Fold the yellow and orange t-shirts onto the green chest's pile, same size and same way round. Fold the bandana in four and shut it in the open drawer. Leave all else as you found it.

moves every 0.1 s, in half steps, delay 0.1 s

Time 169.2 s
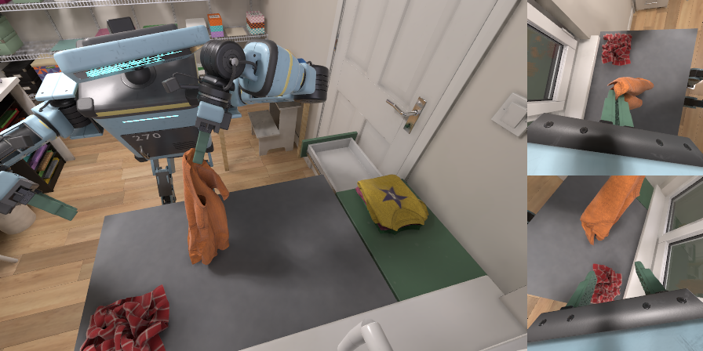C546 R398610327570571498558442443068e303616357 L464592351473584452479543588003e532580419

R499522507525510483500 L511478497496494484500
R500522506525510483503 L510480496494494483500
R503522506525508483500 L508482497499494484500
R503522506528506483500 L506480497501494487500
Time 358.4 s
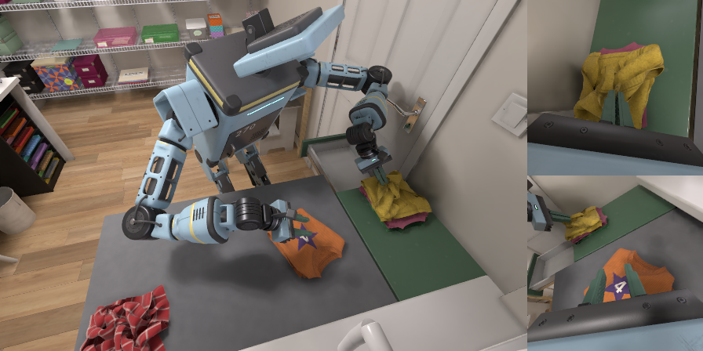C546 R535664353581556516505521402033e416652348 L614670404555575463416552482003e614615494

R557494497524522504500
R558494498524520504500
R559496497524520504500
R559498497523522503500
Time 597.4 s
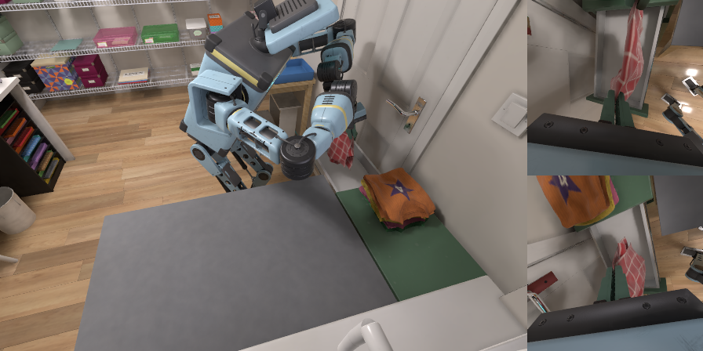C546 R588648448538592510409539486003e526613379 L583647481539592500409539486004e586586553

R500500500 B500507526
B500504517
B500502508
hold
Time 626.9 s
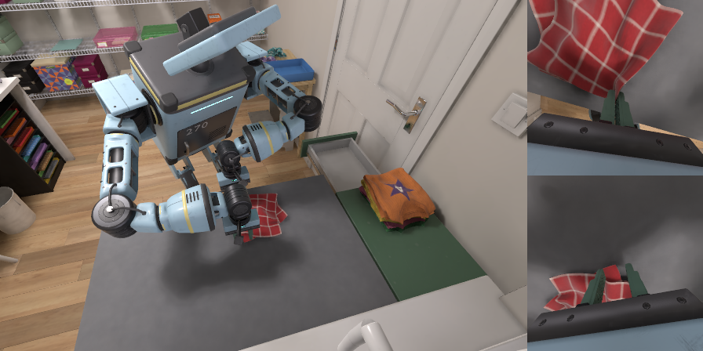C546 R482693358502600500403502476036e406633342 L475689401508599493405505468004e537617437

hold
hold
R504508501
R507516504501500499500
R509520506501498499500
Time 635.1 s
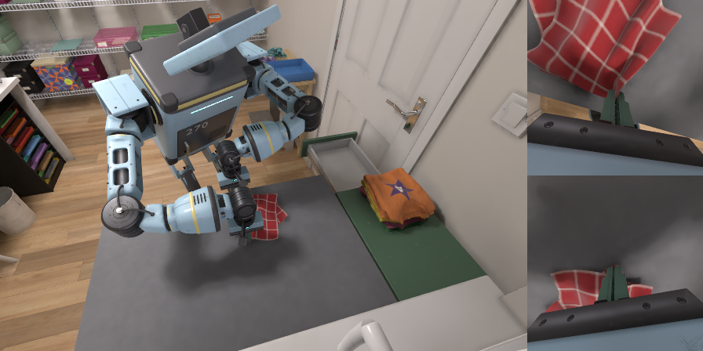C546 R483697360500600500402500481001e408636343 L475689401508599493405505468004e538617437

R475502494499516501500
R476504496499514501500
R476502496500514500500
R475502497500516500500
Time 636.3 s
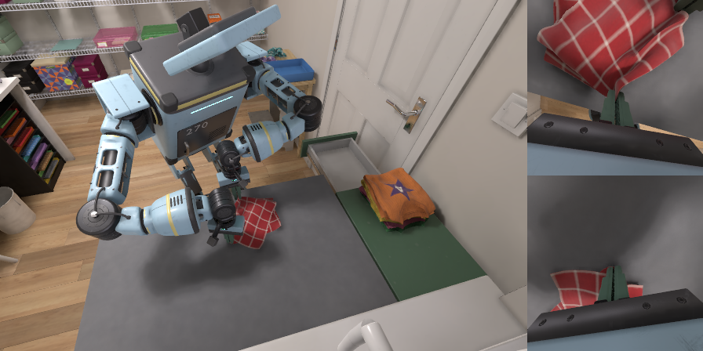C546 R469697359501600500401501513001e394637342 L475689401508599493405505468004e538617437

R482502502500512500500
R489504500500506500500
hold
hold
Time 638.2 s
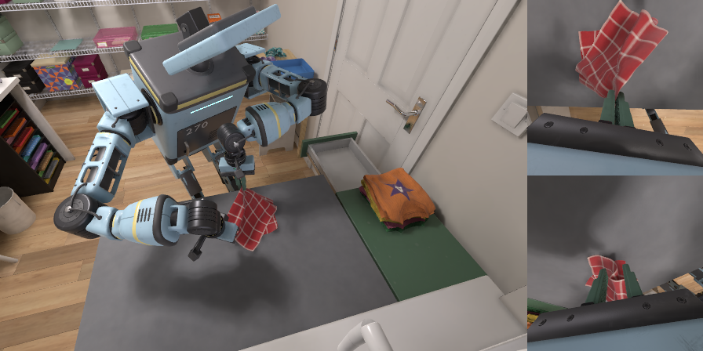C546 R471675350515594531405505532027e386630340 L482665393511599492401511502004e540601439

R524464501521506490500 L527442484500518497500
R524466504521506490503 L527442484499518496500
R523466506521508490500 L527440487499518496500
R524470507523508489503 L525440489499516496500
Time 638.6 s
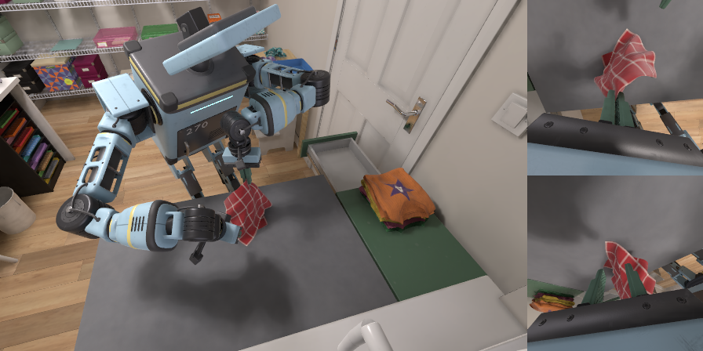C546 R476667351524586545407506537035e387630340 L487653390512599490402514516004e542595442

R524470510521506487500 L527442490499514496500
R523472511520506489503 L527442493500514494500e504466516
R526474514520506489500 L527440496499512496500e503462517
R526476517520504489503 L528440497499512496500
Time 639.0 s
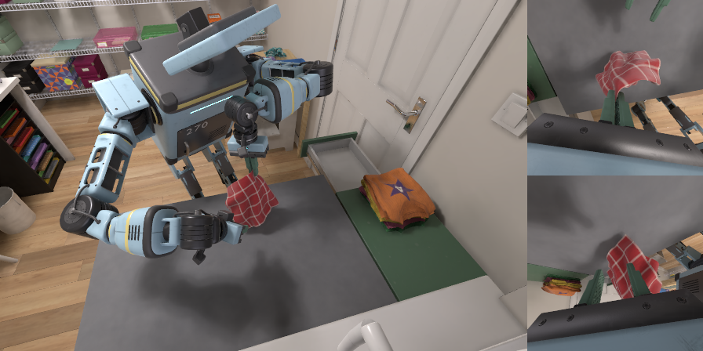C546 R481661352534576556410508543041e389632340 L493640388514598488405517527004e543588445

R527474518520504489500 L530442498499512496500
R524478518520506489500 L527446501500512497500
R516488513513504493500 L516466501
R504496504 L506488500
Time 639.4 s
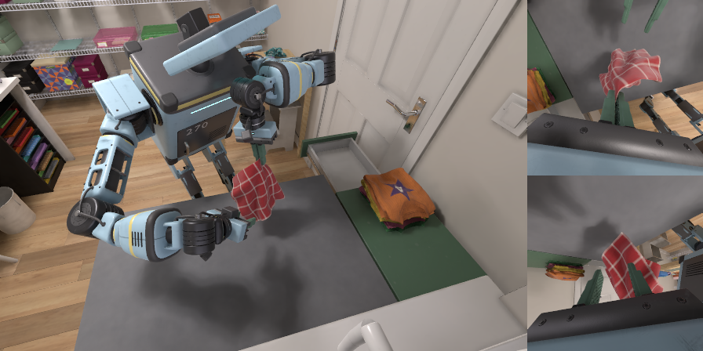C546 R487655356542563565413508548044e390635341 L499627388516598486408520535004e545582449

hold
hold
R500500500
hold
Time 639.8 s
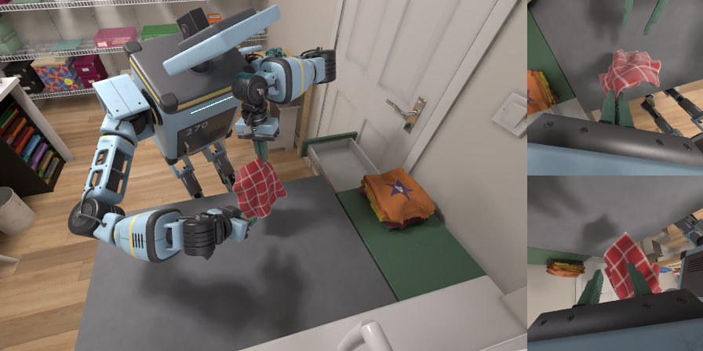C546 R487655357543562566413508549044e391635341 L500626388516598486409520536004e545581450

hold
L500502500
hold
hold
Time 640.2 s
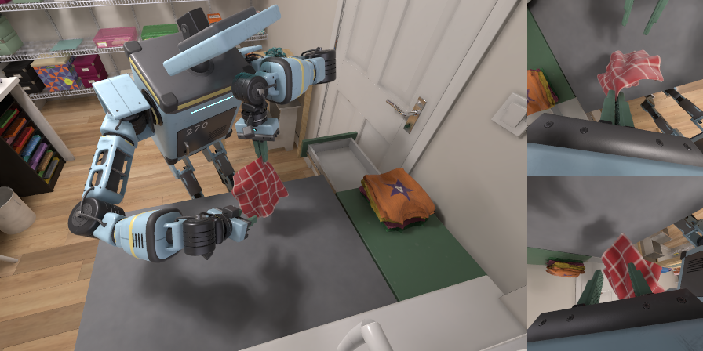C546 R487655357543562566413508549044e391635341 L500626388516598486409520536004e545581450

hold
hold
hold
hold
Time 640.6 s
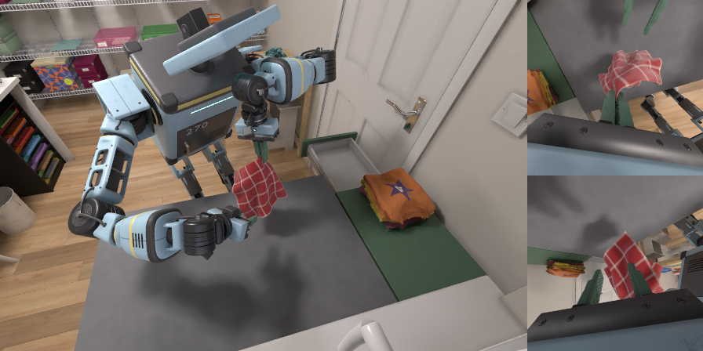C546 R487655357543562566413508549044e391635341 L500626388516598486409520536004e545582450

hold
hold
hold
hold
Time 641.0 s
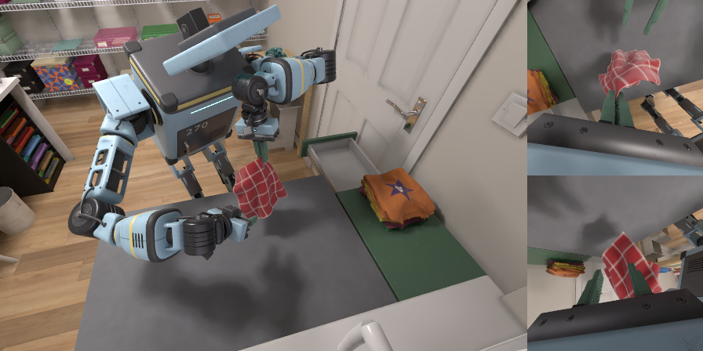C546 R487655357543562566413508549044e391635341 L500626388516598486409520536004e545582450

hold
hold
hold
hold
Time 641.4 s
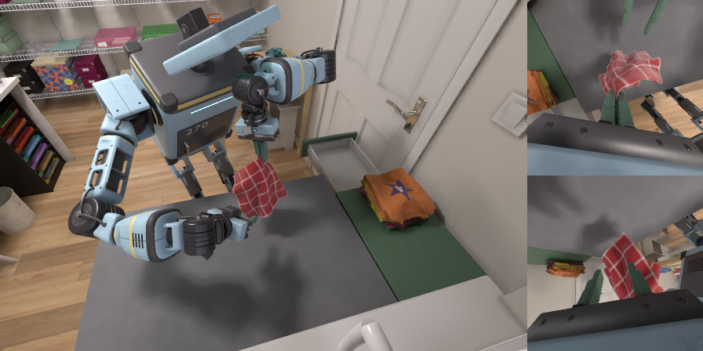C546 R487655357543562566413508549044e391635341 L500626388516598486409520536004e545582450

hold
hold
hold
hold
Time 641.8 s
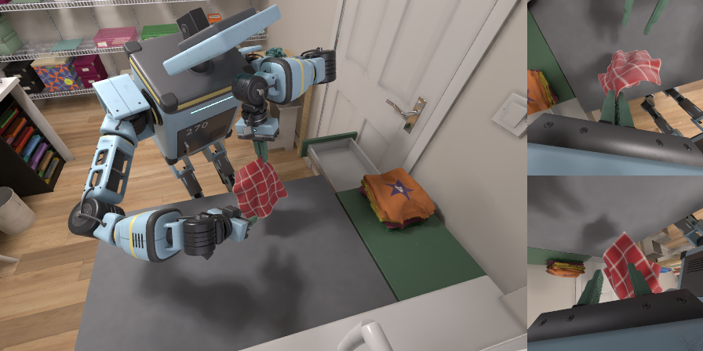C546 R487655357543562566413508549044e391635341 L500626388516598486409520536004e545582450

hold
hold
hold
hold
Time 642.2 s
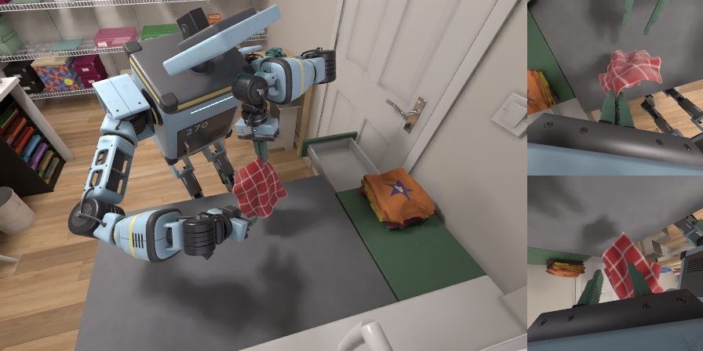C546 R487655357543562566413508549044e391635341 L500626388516598486409520536004e545582450

hold
hold
hold
hold
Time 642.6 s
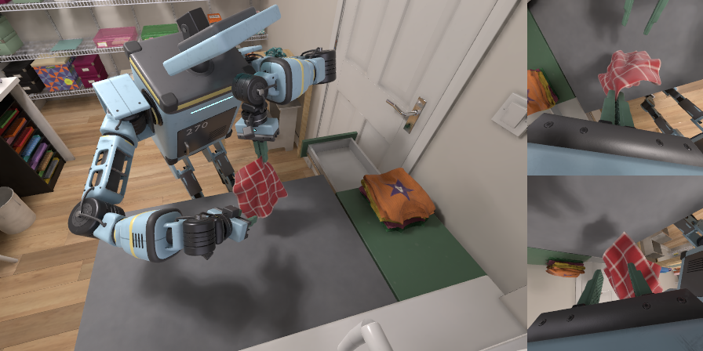C546 R487655357543562566413508549044e391635341 L500626388516598486409520536004e545582450

hold
hold
hold
R491492494501506493500 L500500500499490499500
R483484489500514486500 L500500500499480499500
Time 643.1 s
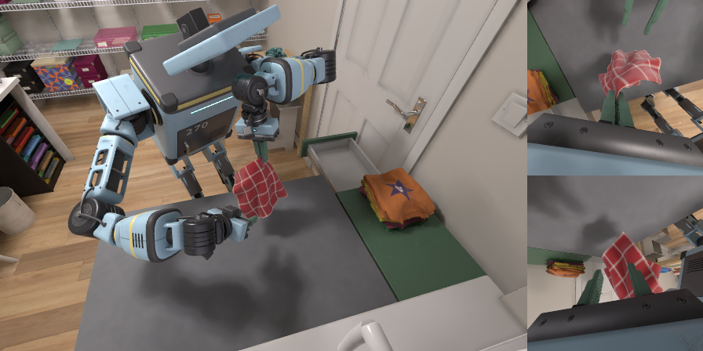C546 R487655357543562566413508549044e391635341 L500626388516598486409520536004e545582450

R477482489500516483500 L497498500500474500500
R482484490503516483497 L497498500500474500500
R489486492503516483500 L500500500500474500500
R493490493501514484500 L503500500500474500500
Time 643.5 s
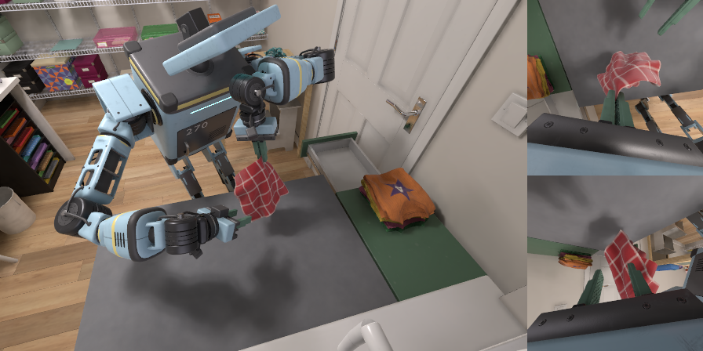C546 R483651354558555560422518559041e377636343 L500626388519598489404520517004e543580448

R496494499501510487500e469498506 L501500501500474500500
R497498500500506492500 L500500500500474500500
R499500501500504494500 L500500500500472500500e489488494
R500500500501504496500 L500500500500472500500
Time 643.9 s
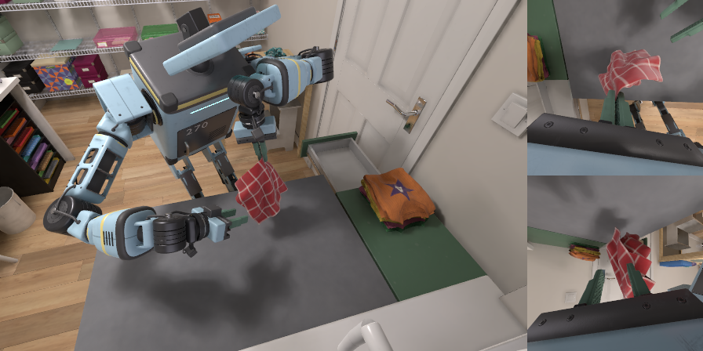C546 R482650354567549556428524564041e372636344 L500626388520598493402520498004e541579447

R500498500501506496500 L500500500500474500500
R500498500500506494500 L500500500500474500500
R499500501500504494500 L500500500500472500500
R500500500501504496500 L500500500500472500500
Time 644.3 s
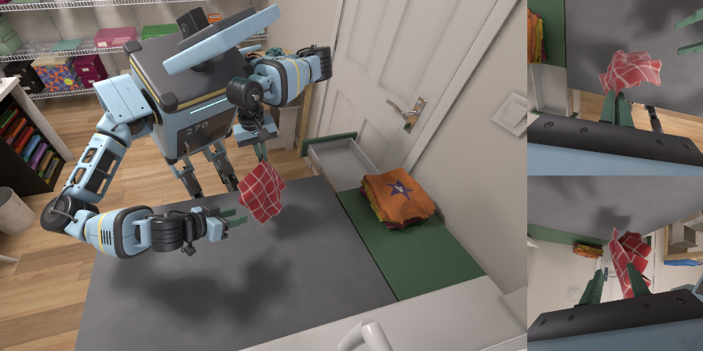C546 R482650354570547554431526567041e370637345 L500626388521598497404520481004e540578446

R501498501501504496500 L500500500500474500500
R501498501500504494500 L500498500500474500500
R501500501500504494500 L500500500500474500500
R500500500500504494500 L500500500500474500500
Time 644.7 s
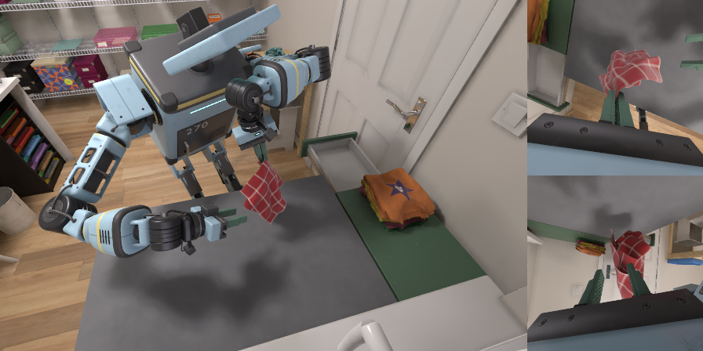C546 R482650354574544552434529570041e368637346 L500626388521598502411520460004e538578445

R500498500501506496500 L500500500500472500500
R501498501501506496500 L500498500500472500500
R501498501500504494500 L500500500499474499500e493492499
R501500501500504494500 L500500500499474499500
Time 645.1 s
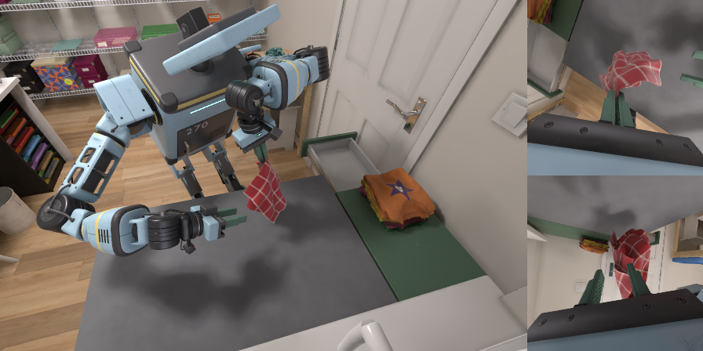C546 R483649354577541549438530572041e366638346 L500626388521598506419520445004e537578444

R501500501500504494500 L500500500499474501500
R501498501501504496500 L500500500499474501500
R504498501501504496500 L501500499500472500500
R503500503500504494500 L499500499500474500500
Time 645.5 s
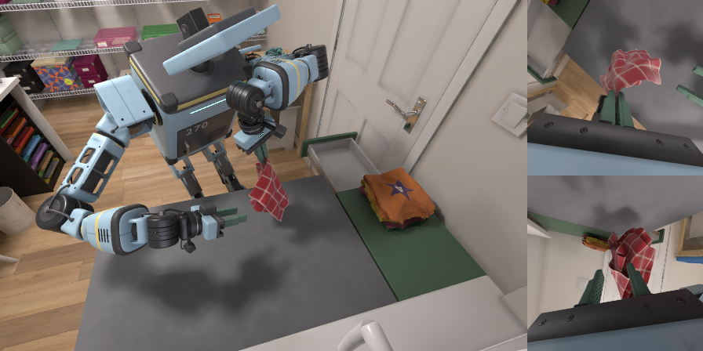C546 R483649354580538547441533574041e365639347 L500626388519598509433520428004e536577443

R501500501500504497500 L499500499500484500500
L500500500
hold
hold
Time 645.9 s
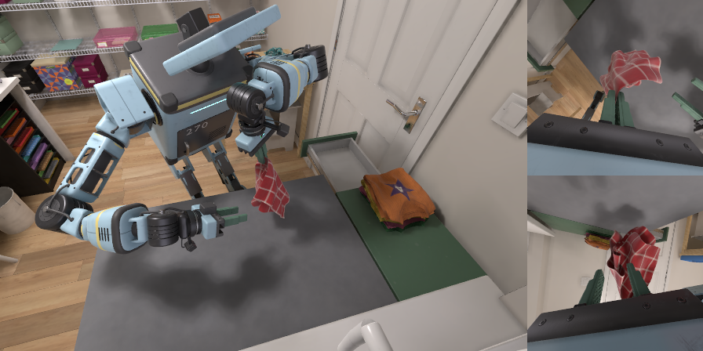C546 R483649355582536545443534575041e364639347 L500626388518598511441520422004e536577443

hold
hold
hold
hold
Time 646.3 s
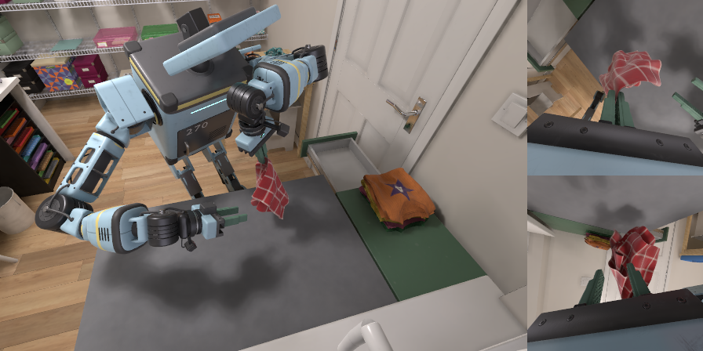C546 R483649355582536545443533575041e364639347 L500626388518598511440520422004e536577443

hold
hold
hold
hold
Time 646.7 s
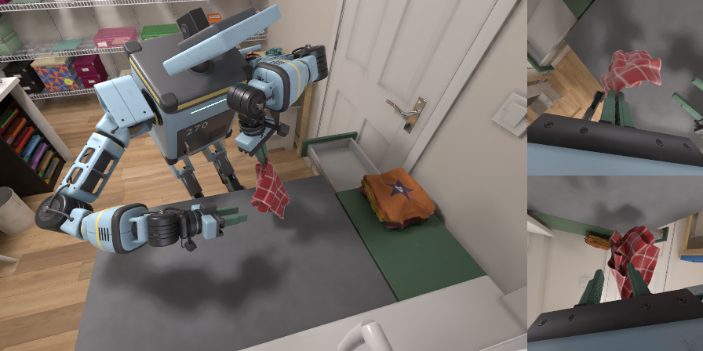C546 R483649355582536545443533575041e364639347 L500626388518598511440520422004e536577443

hold
hold
hold
hold
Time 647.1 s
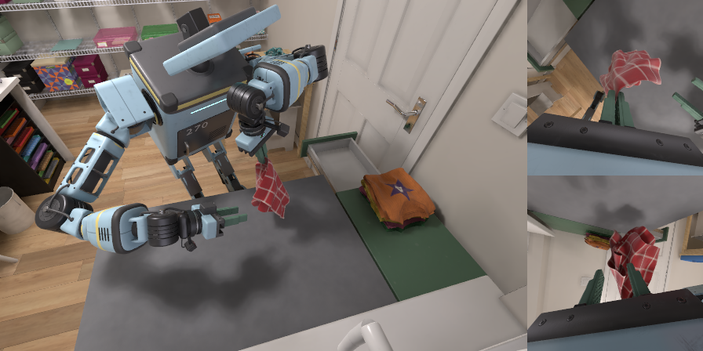C546 R483649355582536545443533575041e364639347 L500626388518598511440520422004e536577443

hold
hold
hold
hold
R513506513500500500497
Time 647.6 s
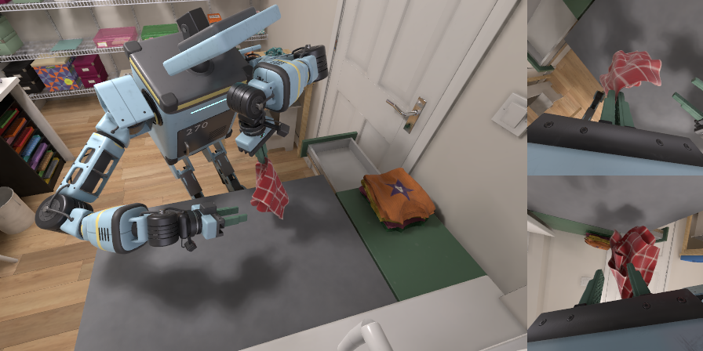C546 R483649355582536545443533575041e364639347 L500626388518598511440520422004e536577443

R526510522
R531512528
R531512528
R531512528
